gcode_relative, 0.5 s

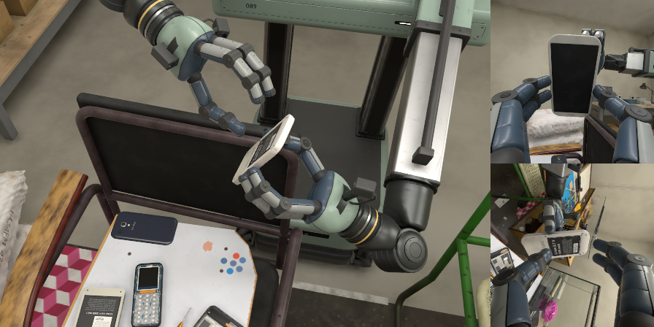R 599 -132 326, 49 80 -35, 2 39 92, 59, tips 0 -39 146, 12 38 147, -12 38 147. L 631 -102 270, -13 -85 50, -99 16 1, 58, tips 0 38 145, 12 -37 146, -12 -37 146. Camera 1014 -55 739, -61 -12 -78, -19 98 0

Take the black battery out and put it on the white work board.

T1 G91 G1 X3.5 Y16.6 Z-9.2 A0.3 B0.0 C0.0 S60.4
T2 G91 G1 X0.0 Y-0.1 Z0.0 A0.0 B0.0 C0.0 S42.6
